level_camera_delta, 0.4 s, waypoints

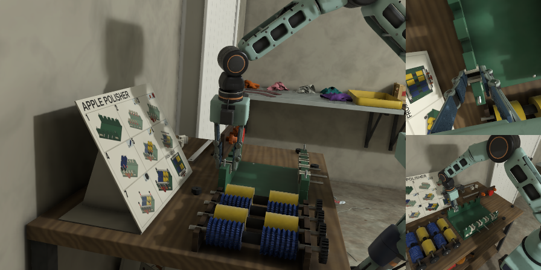R 89 321 1042, 4 99 17, 97 0 -23, 31. Base. Camera 400, 2 23 97, 100 -7 0

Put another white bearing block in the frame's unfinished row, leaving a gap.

R500493499500500500511
